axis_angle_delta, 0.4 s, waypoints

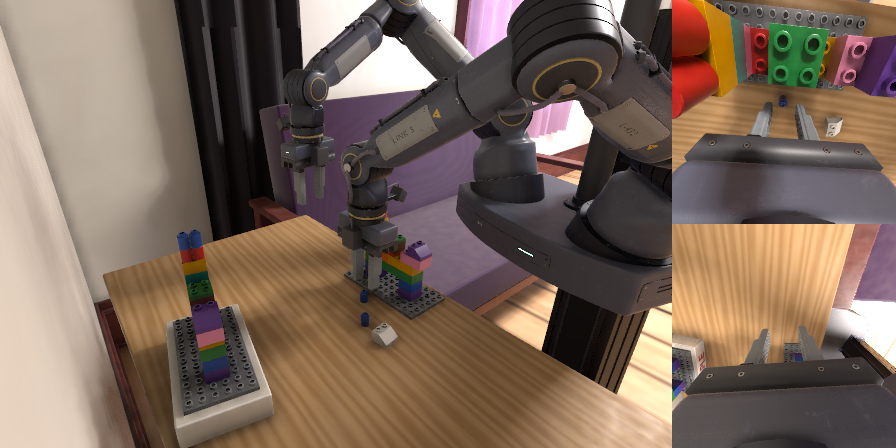R 521 -219 154, 0 0 -100, -90 -44 0, 41. L 472 -19 54, 0 0 -100, -33 94 0, 32. Base. Camera 721 558 455, -29 -86 -42, -95 32 -1

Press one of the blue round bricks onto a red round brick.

right position: 0.0 0.0 0.0
left position: 0.3 0.0 -3.3; rotation: -0.72 -0.63 -0.28 0.1
base: 0.0 0.0 0.0
